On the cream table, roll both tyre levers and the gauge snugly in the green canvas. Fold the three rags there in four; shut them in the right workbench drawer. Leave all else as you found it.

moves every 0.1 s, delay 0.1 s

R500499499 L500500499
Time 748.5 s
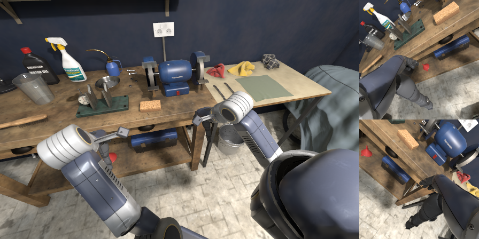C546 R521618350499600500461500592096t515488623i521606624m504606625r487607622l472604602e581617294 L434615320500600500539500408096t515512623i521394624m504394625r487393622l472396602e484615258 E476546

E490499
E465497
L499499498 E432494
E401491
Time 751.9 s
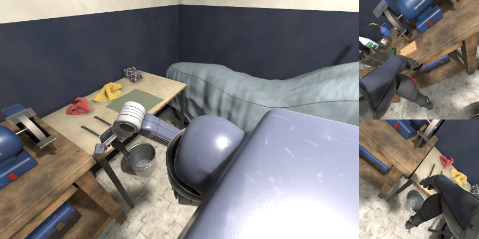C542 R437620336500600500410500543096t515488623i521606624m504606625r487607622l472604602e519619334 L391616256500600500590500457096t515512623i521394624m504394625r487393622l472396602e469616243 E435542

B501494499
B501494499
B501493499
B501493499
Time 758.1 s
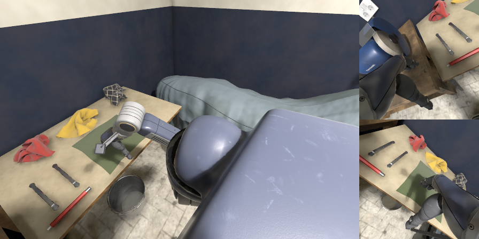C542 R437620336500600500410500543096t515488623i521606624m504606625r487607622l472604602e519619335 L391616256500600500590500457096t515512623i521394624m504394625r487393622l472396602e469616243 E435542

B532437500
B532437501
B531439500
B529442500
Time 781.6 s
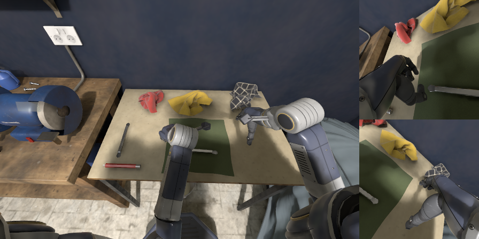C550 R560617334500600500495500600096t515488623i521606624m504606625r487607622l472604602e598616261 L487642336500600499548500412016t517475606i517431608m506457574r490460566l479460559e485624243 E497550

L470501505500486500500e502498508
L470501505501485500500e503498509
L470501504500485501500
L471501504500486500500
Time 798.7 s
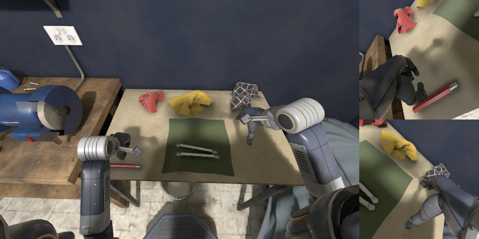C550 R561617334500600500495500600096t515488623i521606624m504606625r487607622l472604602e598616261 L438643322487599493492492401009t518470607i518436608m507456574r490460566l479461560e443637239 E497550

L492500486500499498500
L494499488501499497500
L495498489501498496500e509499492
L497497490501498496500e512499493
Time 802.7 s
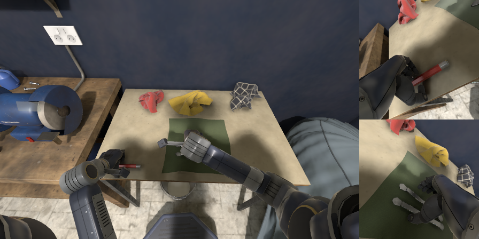C550 R507646330500600500508500600074t515502625i521591626m504591625r488592622l473593608e572626279 L434654312500600500498500400019t517477606i517430608m506456574r490460566l479461560e464632224 E497550

R500501499
Li500499500
hold
hold
hold
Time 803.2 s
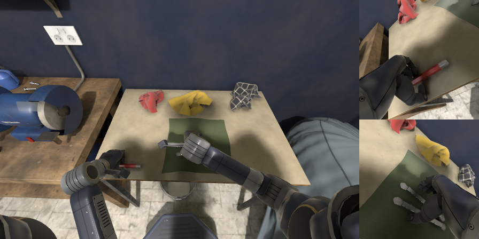C550 R507646330500600500508500600074t515502625i521591626m504591625r488592622l473593608e573626279 L434654313500600500498500400019t517477606i517430607m506456574r490460566l479461560e465632224 E497550

hold
hold
R500499499
Lm499500500
hold
Li500499501
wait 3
Lt500495500i500504501m501500500
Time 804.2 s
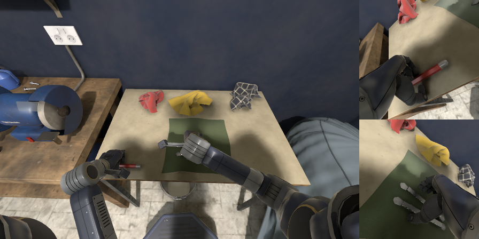C550 R507646330500600500508500600074t515502625i521591626m504591625r488592622l473593608e572626279 L434654313500600500498500400019t517477606i517430607m506456574r490460566l479461560e465632224 E497550

hold
L500500499i500505500
L500500499i500505500
Lt500499500i500505500
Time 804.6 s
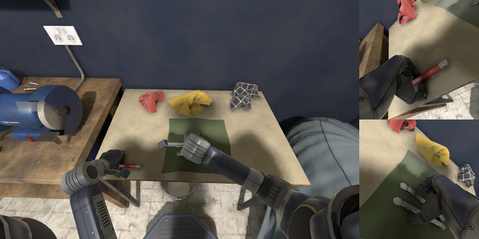C550 R507646330500600500508500600074t515502625i521591626m504591625r488592622l473593608e572626279 L434654312500600500498500400012t517472606i517434608m507456574r490460566l479461560e465632224 E497550

Lt500499500i500505500
L500499499t500498500i500505500
Lt500497500i500505500
Lt501496500i501505500
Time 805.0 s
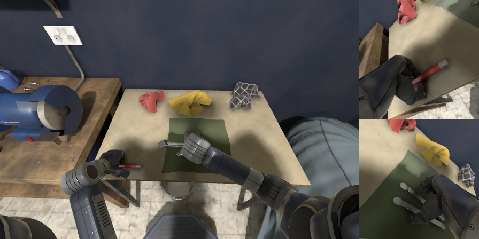C550 R507646330500600500508500600074t515502625i521591626m504591625r488592622l473593608e572626279 L435654312500600500498500400007t517470607i518440608m507456574r490460566l479461560e464632224 E497550

Lt500500499i500501499
Lt501498498i501503498m500500499r500500499l500500499
Lt501496497i501505497m500500497r500500497l500500497
L500500499t501494497
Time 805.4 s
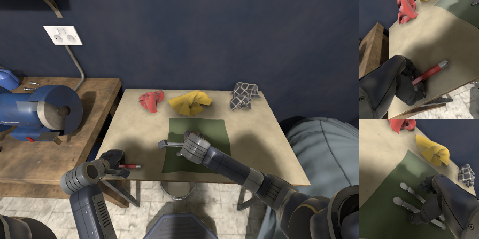C550 R507646330500600500508500600074t515502625i521591626m504591625r488592622l473593608e573626279 L435654312500600500498500400005t518469606i518441608m507456573r490460565l479461559e465632224 E497550

Lt500494498i501507497m500500497r500500497l501500497
L500500499m500500497r500500497l501499498
Lm500500497l501499498
Lm500500497r500500497l500500498
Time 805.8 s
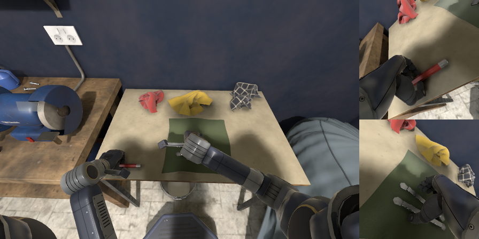C550 R507646330500600500508500600074t515502625i521591626m504591625r488592622l473593608e572626279 L435654312500600500498500400004t518467606i518441608m507456569r490460561l479460555e465632224 E497550

hold
Lm500500497r500499497l500500498
hold
Lm500500497r500499498l500499498
hold
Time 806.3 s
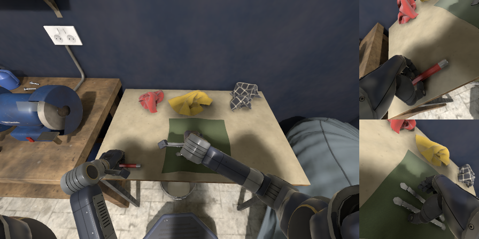C550 R507646330500600500508500600074t515502625i521591626m504591625r488592622l473593608e572626279 L435654312500600500498500400004t518467606i518441608m507456565r490459558l478459552e465632224 E497550

hold
Lt500496498m500499498r500499499l500499499
hold
hold
Lr499499499
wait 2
R500502498t500503500i500496500m500495500r500495500l500496501
R500504498501500499500t500510500i500489500m500488500r500488500l500489501
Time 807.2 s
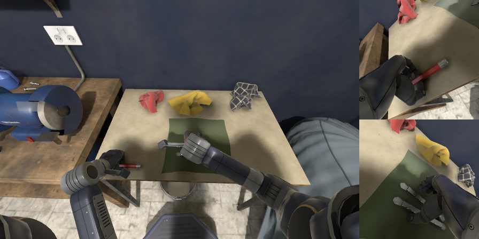C550 R507646330500600500508500600073t515502625i521591626m504591625r488592622l473593608e573626278 L435654312500600500498500400005t518467606i518441608m507455562r490458556l478458551e465632224 E497550

R500504498t500510500i500489500m500488500r500488500l500488501
R501503498t500510500i500489500m500488500r500488500l500488500
R501502497t500510500i500489500m500490500r500489500l500495500
Rt500509500i500501500m500495500r500495500l500495500
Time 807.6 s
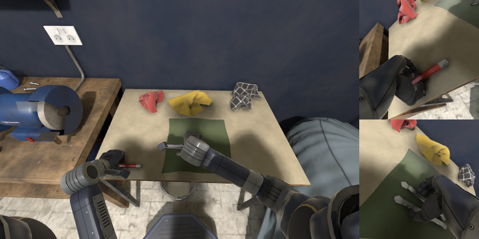C550 R507648330500600500508500600049t515513625i521578626m504577625r488578622l473578609e573626277 L435654312500600500498500400005t518467606i518441608m507455562r490458556l478458551e465632224 E497550

R500500498t500500499i500499500m500499500r500494500l500494500
R500500498t500505499i500496499m500499499l500495500
R500499497t501520495i500483497m500492498r500495500l500495500
R500499497t502527493i500482496m500490498r500501500l500501500
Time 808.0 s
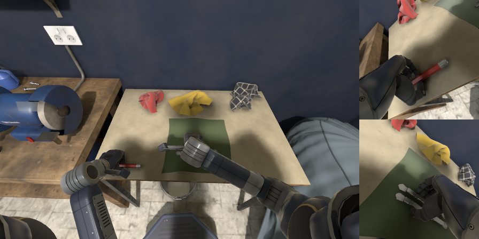C550 R507648329500600500508500600032t515523624i521570625m504571625r488570622l473572609e573627276 L435654312500600500498500400005t518467606i518441608m507455562r490458556l478458551e465632224 E497550

R500500497t502520494i500488497r500496500l500496500
Rt500493502i500504501m500503501r500502500l500502500
R500502497t499489503m500504501
Rt499489503i499505501m500505501
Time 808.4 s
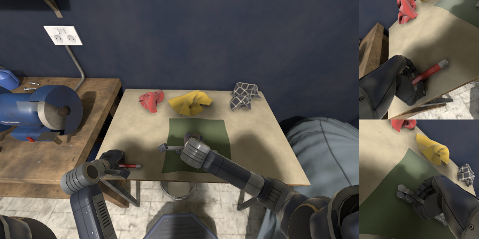C550 R507648328500600501508499600026t515528623i521569625m504569625r488569622l473571609e573627276 L435654313500600500498500400005t518467606i518441608m507455562r490458556l478458551e465632224 E497550

hold
Rt501500500i500500501m500500501
Rt500502500i500499500m500499500
hold
Rt500502500
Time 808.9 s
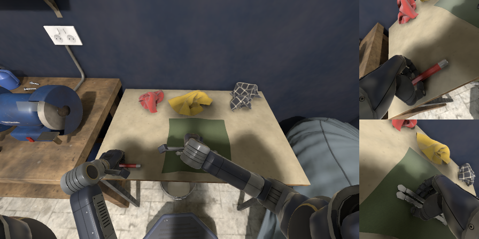C550 R507648328500600500508500600034t515522625i521571625m504571625r488571622l473573609e573627276 L435654312500600500498500400005t518467606i518441608m507455562r490458556l478458551e465632224 E497550

hold
hold
R500494499t500495500i500505500m500505500r500506500l500506500 L500497500
R500489499 L500493500
R500487499e500495509 L499490499
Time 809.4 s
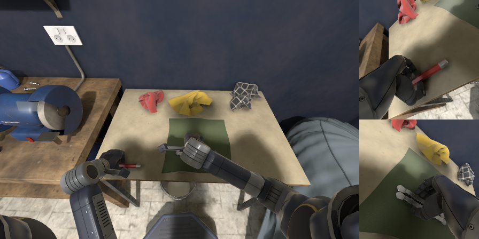C550 R507646328500600500508500600040t515519625i521575625m504575625r488576622l473578609e572626277 L435653313500600500498500400005t518467606i518441608m507455562r490458556l478458551e464632224 E497550

R501487499e500495510 L500490499
R501487499 L500490499
R503487498 L502490500
R514490497 L511490502500501500500
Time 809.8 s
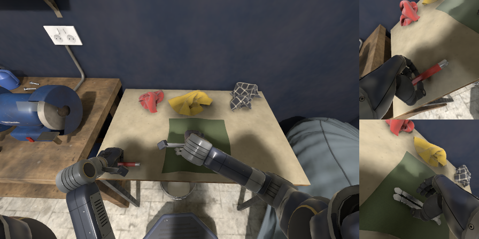C550 R508640327500600501508499600043t515518625i521576625m504576625r488577622l473579609e572625280 L435648313500600500498500400005t518467606i518441608m507455562r490458556l478458551e461633226 E497550

R526494496 L521490505
R532496496 L527490506
R533496496e522499478 L527490507500501500500
R532496495e522497478 L526490507
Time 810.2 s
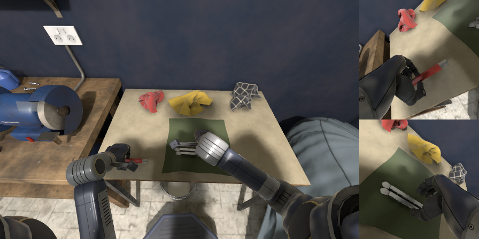C550 R522638326500600501508499600043t515518625i521576625m504576625r488577622l473579609e580625271 L446644316500600500496500400005t518467606i518441608m507455562r490458556l478458551e456634227 E497550

R531495495e521496477 L526490507
R531495496e520495476 L526490507500501500500
R531496495499500500500e520494475 L526491506
R529497494 L530495505t499496498i502508496r500499500
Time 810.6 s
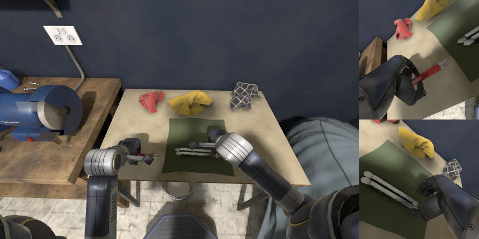C550 R534636324500600500508500600043t515518625i521576625m504576625r488577622l473579609e589623260 L457641319499600500495500400005t518467606i518441608m507455562r490458556l478458551e447637232 E497550

R527499493500499500500 L533498505500501499500
R526500492 L535499505
R526500491 L535499505
R526499491499499500500 L534499505500501500500
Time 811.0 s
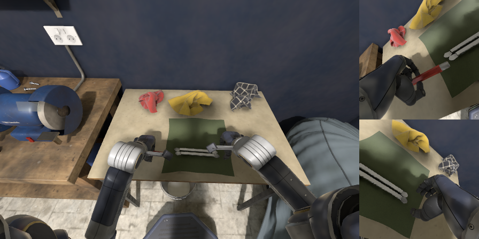C550 R546636321500600501507499600043t515518625i521576625m504576625r488577622l473579609e596620247 L472640321500600500495500400005t517467606i519441608m507455562r490457556l478458551e436637244 E497550

R526499491 L534500505
R525500491500499500500 L534500505
R525500491e517477471 L535499504
R525499491500499500500e522468474 L535499504500501499500
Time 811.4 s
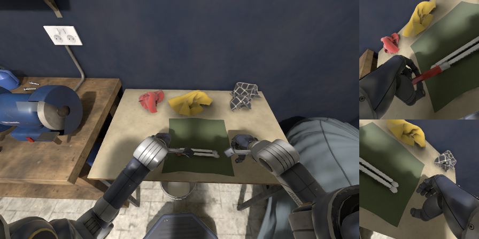C550 R558636317500600500505500600043t515518625i521576625m504576625r488577622l473579609e602612234 L489640324499600500494500400005t517467606i519441608m507455562r490457556l478458551e432634262 E497550

R526499492e525460476 L534499505
R525500492500499500500e532441481 L533499505
R524500492500499500500e536420489 L533499504
R525499492500499500500e529411494 L533499504500501499500
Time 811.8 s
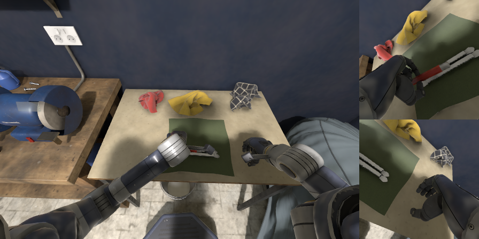C550 R569637314500600500503500600043t515518625i521576625m504576625r488577622l473579609e615587225 L504640326500600499493499400005t517467606i519441608m507455562r490457556l478458551e437629276 E497550

R524499492e516418498 L532501505
R515500494e506447501 L527512503501501500500
R505502497e502478504 L521522500
R500502499 L511518498
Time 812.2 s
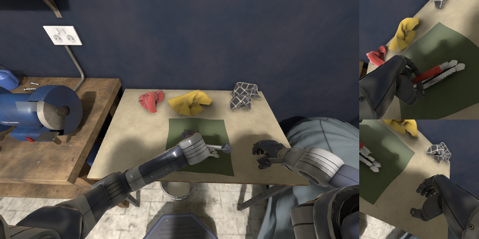C550 R575637312500600499503501600043t515518625i521576625m504576625r488577622l473579609e620562225 L515646327499600500492500400005t517467606i519441608m507455562r490457556l478458551e443626282 E497550

L503507498500500499500
L499500499
hold
hold
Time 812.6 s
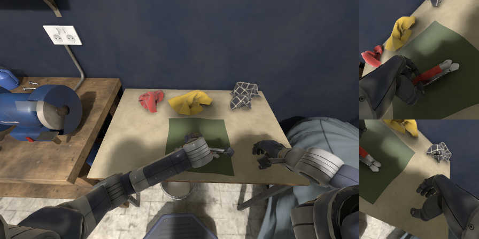C550 R575637312500600500503500600043t515518625i521576625m504576625r488577622l473579609e620562226 L516647327500600500492500400005t517467606i519441608m507455562r490457556l478458551e443626281 E497550

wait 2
R498499499
hold
Lt501496498
hold
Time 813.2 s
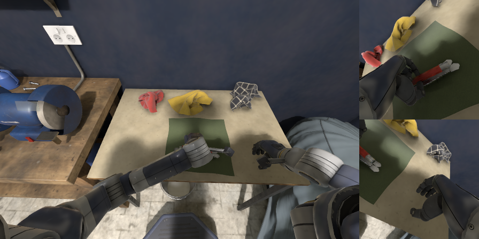C550 R574637312500600500503500600043t515518625i521576625m504576625r488577622l473579609e620562226 L515647327500600500492500400005t517467606i519441608m507455562r490457556l478458551e443626281 E497550

hold
L499501499
L499503500500499500500
L499503500
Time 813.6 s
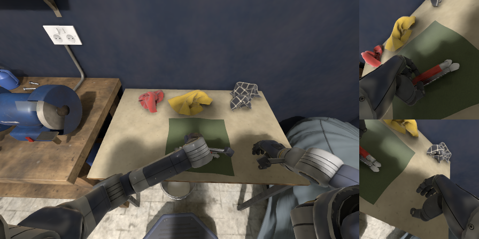C550 R574637312500600500503500600043t515518625i521576625m504576625r488577622l473579609e620562226 L515648327500600500492500400005t517467606i519441608m507455562r490457556l478458551e443627281 E497550

L499503499500499500500
L499504499500498500500
L500503500
L500501500
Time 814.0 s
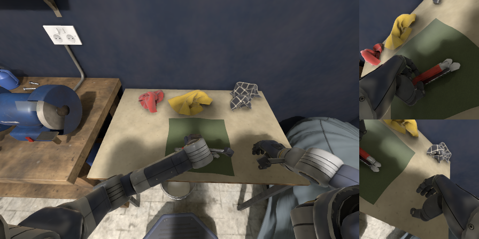C550 R574637312500600500503500600043t515518625i521576625m504576625r488577622l473579609e620562226 L515649327500600499495499400005t517467606i519441608m507455562r490457556l478458551e443627280 E497550

L499500499
hold
hold
hold
Lt501498499i500504498
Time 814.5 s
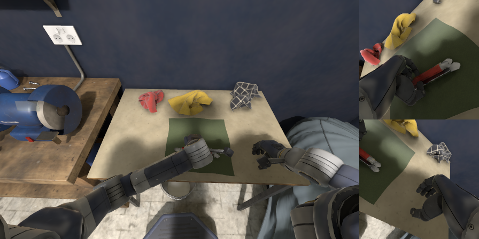C550 R574637312500600500503500600043t515518625i521576625m504576625r488577622l473579609e620562226 L515650327500600499494499400005t517467606i519441608m507455562r490457556l478458551e443627280 E497550

Lt501500500i500501500
Lt500502500i500499500
Lt499503500i500497500
Lt499504501i500496499
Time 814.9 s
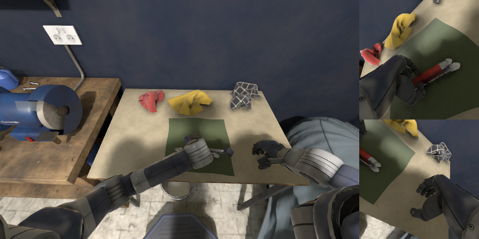C550 R574637312500600500503500600043t515518625i521576625m504576625r488577622l473579609e620562226 L515650327500600499494499400008t518469607i519439609m507455562r490457556l478458551e443627280 E497550

Lt499507500i499491499m500501503r500501502l500501501
Lt500506500m500502507r500502504l500500503
Lt500503499i499495500m500502507r500501503l500501504
Li499499500m500501507r500501506
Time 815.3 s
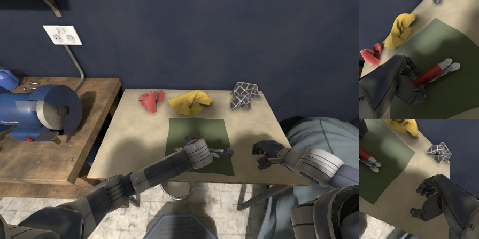C550 R574637312500600500503500600043t515518625i521576625m504576625r488577622l473579609e620562226 L515649327500600499494499400017t517476607i518430608m507457569r490459560l478459554e443627280 E497550

Lm500499505l501502505
Lr500501505l501502503
Lm499499502r500500502l501501503
Lr500500502
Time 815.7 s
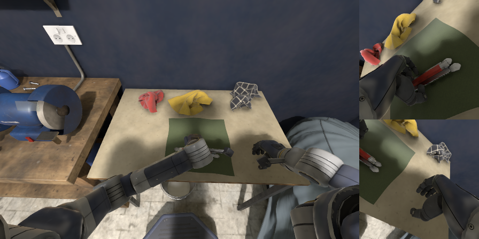C550 R574637312500600500503500600043t515518625i521576625m504576625r488577622l473579609e620562226 L515649327500600499494499400018t517476606i517430608m506456573r490460565l479461558e443627280 E497550

Lm500500501
L499496499l500500501
L499491499
L500487499e501493507
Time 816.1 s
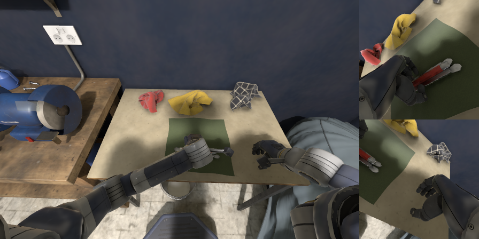C550 R574637312500600500503500600043t515518625i521576625m504576625r488577622l473579609e620562226 L515648327500600500494500400018t517476606i517430608m506456574r490460566l478461559e444627281 E497550

L500486499
L499486499
L499487499
L499489499
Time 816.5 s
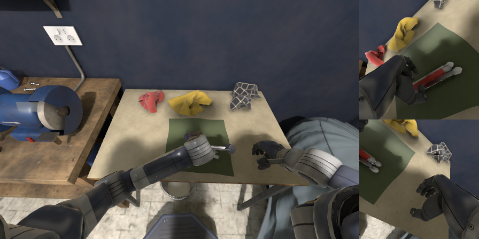C550 R574638312500600500503500600043t515518625i521576625m504576625r488577622l473579609e620563226 L515643327500600499494499400018t517476606i517430608m506456574r490460566l478461560e445625284 E497550

hold
hold
hold
R498500500 L499499500
R497500502 L497499502 B499499499
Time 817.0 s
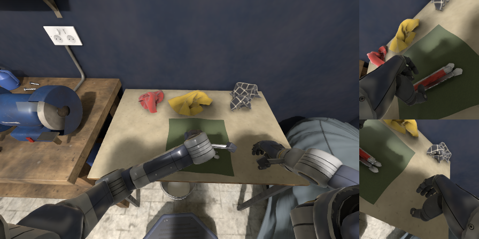C550 R574638312500600500503500600043t515518625i521576625m504576625r488577622l473579609e620563226 L515641327500600499494499400018t517476606i517430608m506456574r490460566l478461560e445624284 E497550

R495499504500499500500 L494500503501499500500 B497497498
R493499505 L492500504 B495495497
R491499506 L491499504500499500500 B493494496
R489499508501499500500 L489499506 B492493495
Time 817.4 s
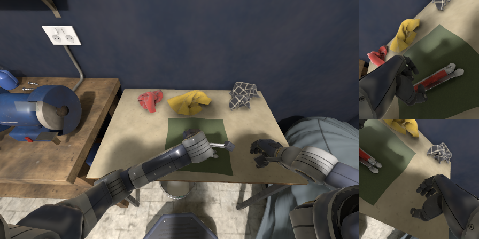C550 R572638314500600499502501600043t515518625i521576625m504576625r488577622l473579609e621566229 L513641329500600500495500400018t517476606i517430608m506456574r490460566l478461560e444625283 E497550

R487499510 L486499508500499500500 B491492494
R485500512500499500500 L484499509 B490491494
R484500513500498500500 L483499510500499500500 B490490493
R483499512 L483500510500498500500 B489489493
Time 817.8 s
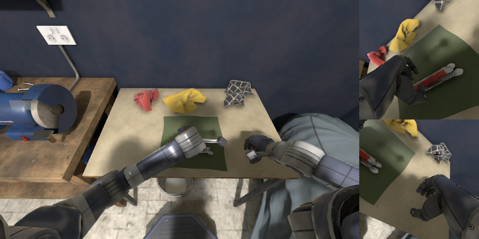C550 R566638320500600500500500600043t515518625i521576625m504576625r488577622l473579609e622571240 L506641334500600500497500400018t517476606i517430608m506456574r490460566l478461560e440626282 E497550

R483499513500499500500 L483500510 B489489493
R483499513500498500500e499506530 L483499509501498500500 B489490493
R483499512e498505528 L482499509 B489490492
R483499512500499499500e497507527 L483500509500499500500 B489490493
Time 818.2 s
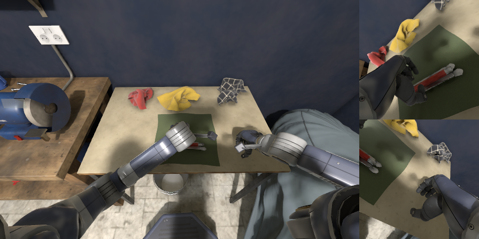C550 R559637326499600499498501600043t515518625i521576625m504576625r488577622l473579609e622574252 L499641338500600500500500400018t517476606i517430608m506456574r490460566l478461560e436626280 E497550

R485499511501499499500e496506524 L485499508500499500500 B490491494
R486499510501499500500e496505521 L486500507500499500500 B491492494
R488499508500499500500 L487500507500499500500 B492492495
R489499506500499500500 L489499506500499500500 B493493496
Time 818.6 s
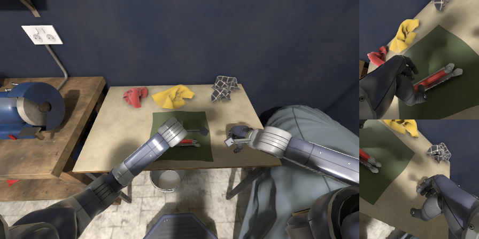C550 R553637330500600500496500600043t515518625i521576625m504576625r488577622l473579609e620576261 L494641342500600500501500400018t517476606i517430608m506456574r490460566l478461560e434627279 E497550

R492499505 L492499504 B495495497
R494500504 L494499502e495498501 B497497497
B498498499
R498499500 L497500500
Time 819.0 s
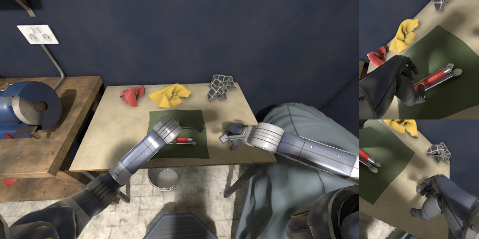C550 R551638333500600500496500600043t515518625i521576625m504576625r488577622l473579609e619577265 L491641344500600500502500400018t517476606i517430608m506456574r490460566l478461560e432626279 E497550

R499499498500499500500
hold
L500499499
hold
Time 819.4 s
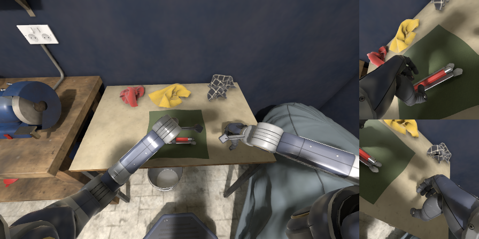C550 R551638332500600500495500600043t515518625i521576625m504576625r488577622l473579609e619577265 L491641344500600500502500400018t517476606i517430608m506456574r490460566l478461560e432626279 E497550

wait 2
Lt500500501i500499502m500500501
Lt501505508i499493510m499500510r500501504l501500501
Lt502517516i500480517m498492530r500500521l502504511
Lt499529516i502473514m498464546r497477548l500493535
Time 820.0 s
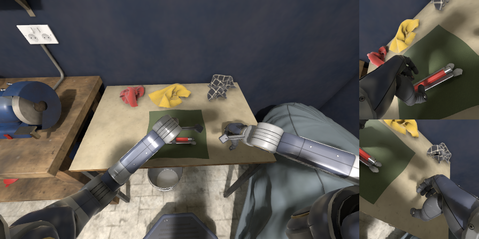C550 R551638332500600500495500600043t515518625i521576625m504576625r488577622l473579609e619577265 L491641344500600500502500400022t518478611i516426615m506457580r490460569l479461560e432626279 E497550

Lt500529509i504474506m498441539r495449551l495462547
Lt498520501i504485500m499447520r497437532l491434530
Lt498509499i503493499r501461510l493447510
Lt498504499m500489500r502481498l498472495
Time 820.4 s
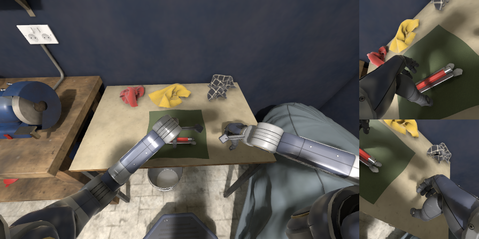C550 R551638332500600500495500600043t515518625i521576625m504576625r488577622l473579609e619577265 L491641344500600500502500400096t517510624i520395625m504400626r486407624l473414609e432626279 E497550

Lm500496500r501491498l500490495
Lt499501500l500494497
R493499496501500501500t500493500i500507500m500507500r500506500l500507500 L493498495502500499500t499488501i500508501m500509499r500507500l500507503
R483498491504500502500t500486500i500514500m500514500r500514500l500513499 L482495487504499498500i500512501m500512499r500512500l500507504
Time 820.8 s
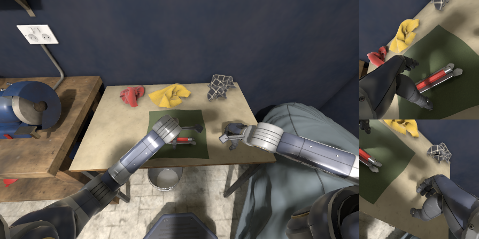C550 R550638332499600500495500600046t515517625i521577625m504578625r488578622l472580609e619578265 L490641343500600501502501400096t515511623i521397625m504395626r488396622l472398604e432627278 E497550

R476498488506500502500 L474493482506499497500t500486501i500513500m500511499r500511500l501507503
R473497487506500503500 L472492480506499497500t500498501i500501500m501500500r500503500
R473498487506499503500l500502500 L472492481506499497500t501487501i499505501m500502501r500502500l500502501
R474498488506499503500e491520507 L473492481506499497500t500503498i500502500m500505500r500503500l500502501
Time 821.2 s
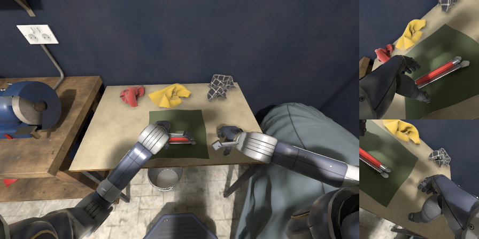C550 R539637328495599509495490599071t515504625i521590625m504590625r488591622l472592608e616587266 L478638336505599510503510401079t515498626i521406626m504403625r488406622l472405607e430634260 E497550

R477500489506500503500e491519505 L477496481506499498500t500501499m500505500
R481504490506500503500e491519500 L485502482507499498500t500504499m500504500
R484507490506499503500e493518495 L491506482507500498500t500494500i500503500m500502500
R484509489507499503500e492519493 L491508480507501498500t501479500i500511501m500506500e555487430
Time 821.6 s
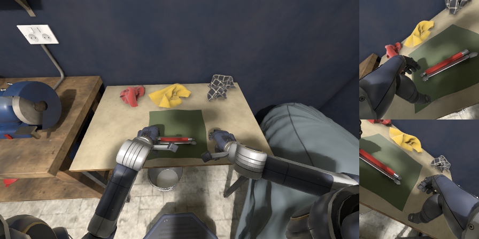C550 R531638324491598517495482598071t515504625i521590625m504590625r488591622l473591609e612596266 L472638330508598518505518402074t515498625i521410625m504409625r488409622l472407608e446637231 E497550

R482511489508500503500e490521493 L489511476508500498500t500498500i500502500m500501500e550474428
R479512488509500503500 L488513473509500498500t500505499i500496500m500499500
R478511488509499503500 L486513473510501498500m500497500
R483512490507499503500 L489513480507500499500
